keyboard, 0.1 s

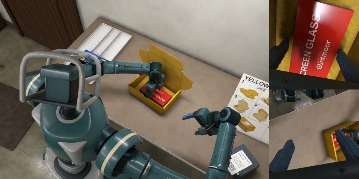R 204 1122 524, -55 80 23, -61 -57 55, 80. L 62 1338 833, 0 100 0, 66 0 75, 93. Base. Camera 1366, -3 84 54, 100 4 0

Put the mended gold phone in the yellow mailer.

L> r9
